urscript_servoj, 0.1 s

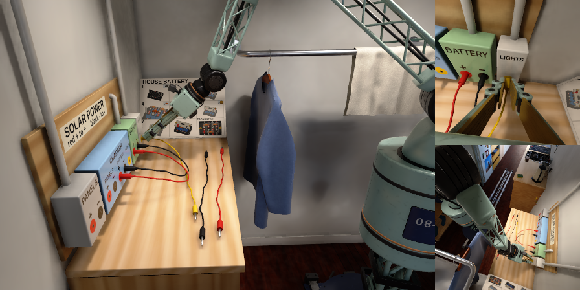R joints 98 45 111 -41 -29 20, 9 -964 119, 22 -73 -65, -96 -29 0, 14. Torso joints 195. Base. Camera 935 -405 541, -87 -26 -41, -28 96 -2
servoj([1.7025, 0.7873, 1.9329, -0.7084, -0.5008, 0.3563])
rq_move(234)
set_torso([0.195])
set_base([0.000, 0.000, 0.0000])

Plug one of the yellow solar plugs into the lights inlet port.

servoj([1.7038, 0.7896, 1.9333, -0.7031, -0.5121, 0.3512])
rq_move(211)
set_base([0.000, 0.000, -0.0003])
